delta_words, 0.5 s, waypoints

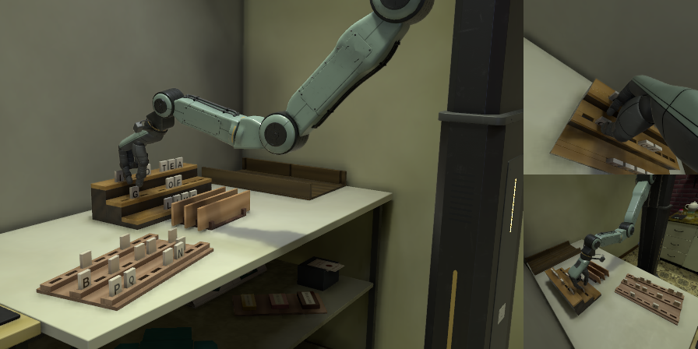R -359 354 1622, -3 100 4, -78 -4 62, 9, tips 19 36 149, 21 75 150, 8 54 81, -13 49 74. Base. Camera 477, 0 20 98, 100 -1 0

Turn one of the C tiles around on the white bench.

R right 75 up 5 near 184 ccw 5 close 1t501501500i500500500m500499508r500500506 B500500500
